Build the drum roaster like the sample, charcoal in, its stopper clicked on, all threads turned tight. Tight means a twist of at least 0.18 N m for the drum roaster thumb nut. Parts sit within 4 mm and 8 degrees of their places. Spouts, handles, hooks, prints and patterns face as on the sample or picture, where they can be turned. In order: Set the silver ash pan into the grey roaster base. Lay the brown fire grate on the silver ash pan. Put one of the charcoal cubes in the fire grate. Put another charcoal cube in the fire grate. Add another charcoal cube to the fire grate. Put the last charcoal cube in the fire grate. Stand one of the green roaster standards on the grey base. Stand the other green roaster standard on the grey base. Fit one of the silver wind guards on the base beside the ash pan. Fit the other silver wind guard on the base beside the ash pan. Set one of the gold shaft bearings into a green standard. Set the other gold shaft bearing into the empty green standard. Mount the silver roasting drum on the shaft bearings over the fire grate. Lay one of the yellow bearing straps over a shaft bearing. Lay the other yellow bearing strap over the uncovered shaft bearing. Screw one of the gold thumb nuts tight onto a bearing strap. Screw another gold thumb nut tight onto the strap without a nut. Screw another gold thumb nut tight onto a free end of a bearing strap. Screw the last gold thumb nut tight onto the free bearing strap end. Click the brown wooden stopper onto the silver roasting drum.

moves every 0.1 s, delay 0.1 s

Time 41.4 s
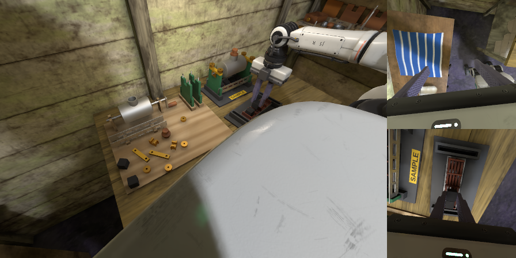C550 R569619384500600500566500425028e607539320 L360565231500600500570500572128e398500166 E454550

hold
R499506499
R499511499
R500512500
R500511500
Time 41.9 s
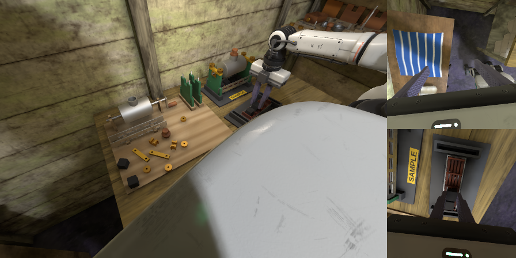C550 R569622384500600500566500425028e607539321 L360565231500600500570500572128e398500166 E454550

R499509500e499503500
R499506500e499503500
R500504500e499501500
Re499500500
hold
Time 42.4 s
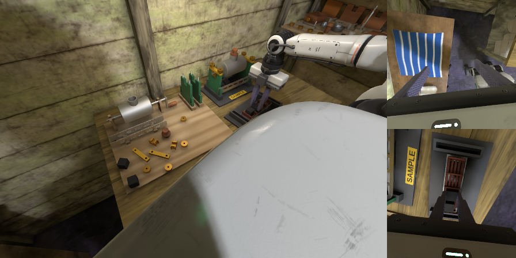C550 R569624384501600500566500424028e607540322 L360565231500600500570500572128e398500167 E454550

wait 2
R500502500
R500499500
R500498500500501501500
R499498500
R498499500
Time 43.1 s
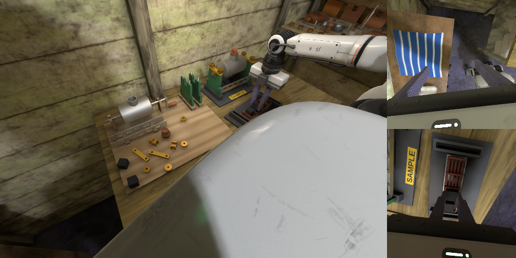C550 R569624384500600500565500424028e607540321 L360565231500600500570500572128e398500166 E454550

R498502501
R499504501
R500504500
hold
R501504500
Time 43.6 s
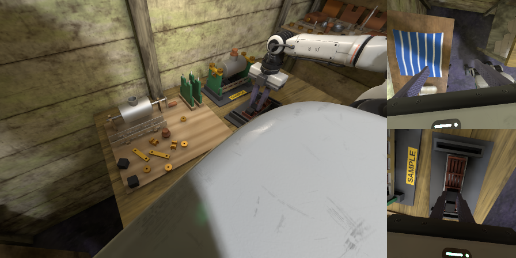C550 R569624385500600500565500424028e607540322 L360565231500600500570500572128e398500167 E454550

hold
R500501500500500500500
hold
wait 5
R501499500
hold
